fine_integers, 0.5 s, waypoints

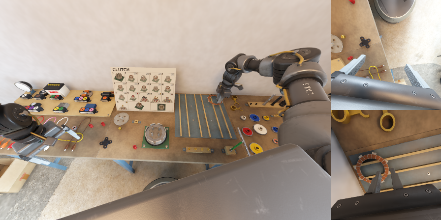R 559 -543 57, 0 0 -100, -95 30 0, 26. L 386 344 192, 0 0 -100, -68 74 0, 110. Base. Head -15 51. Camera 123 -20 640, 60 -16 -78, -26 -96 0
55855,-54284,5691,18582,-25326,19,2616,38586,34361,19224,11377,-29254,-58,11000,0,0,0,-2677,8986

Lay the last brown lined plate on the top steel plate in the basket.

55782,-54169,2198,18573,-25327,15,2616,38611,34379,19210,11375,-29253,-58,11000,1,-1,2,-2677,8986
